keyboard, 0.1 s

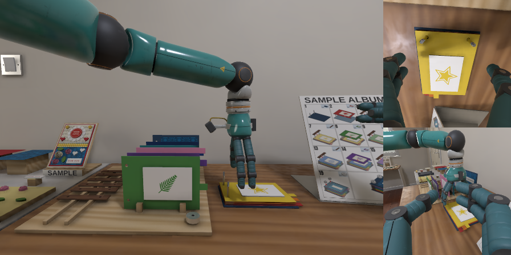R 325 0 337, -92 0 39, 39 0 92, 26, tips 0 -22 146, 12 21 147, -12 21 147. L 121 147 470, 4 100 2, 2 -2 100, 124, tips 0 71 145, 12 -70 147, -12 -70 147. Base. Head 36 4. Camera 213, 0 8 100, 100 0 0

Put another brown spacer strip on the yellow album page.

L> r4
